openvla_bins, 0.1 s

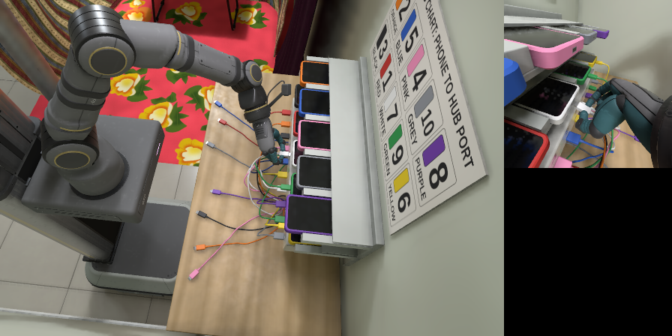R 79 -30 795, 55 48 69, -18 87 -46, 4, tips 15 26 91, 15 48 91, 6 37 55. Base. Camera 832, 4 -46 -89

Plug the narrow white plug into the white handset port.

129 128 128 128 128 128 0 128 128 128 128 128 128 128 128 128 128 128 128
